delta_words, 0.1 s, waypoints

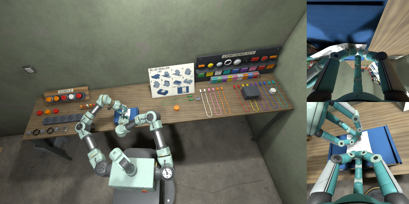R -384 1290 703, -9 59 80, 76 57 -32, 0, tips 0 -10 147, 5 -2 144, -3 5 145. L -393 1301 786, 54 84 4, -47 26 84, 7, tips 0 10 145, 10 -6 146, -11 -6 146. Base. Camera 2238, -9 83 55, 99 10 0

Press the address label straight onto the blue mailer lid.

R away 1 tipaway 0 open 8t500514492i485495491m513490489 L right 1 down 9 near 1 tipnear 1 tipleft 1 open 13t500513506i506501502m500500500 B500500500
